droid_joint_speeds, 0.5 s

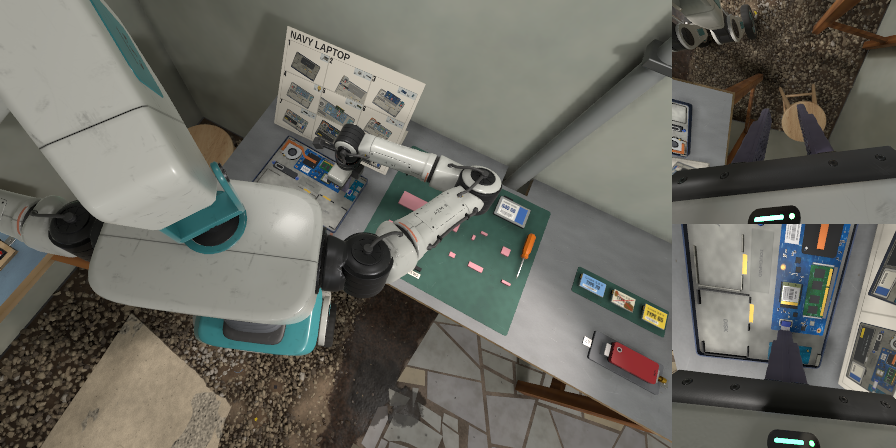R joints 73 50 -91 121 -107 83 7, 367 -190 26, 1 0 -100, 90 -43 1, 0. L joints 83 86 -66 119 99 -105 -145, 338 402 216, 1 -1 -100, -1 100 -1, 42. Torso joints 386. Base. Camera -73 -191 940, 33 1 -95, 12 -99 3

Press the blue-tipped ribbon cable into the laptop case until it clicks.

[-0.01, 0.00, 0.00, -0.01, 0.00, 0.00, 0.00, 1.00, 0.00, 0.00, 0.00, 0.00, 0.00, -0.01, 0.00, 0.67, -0.001, 0.000, 0.000, 0.000]
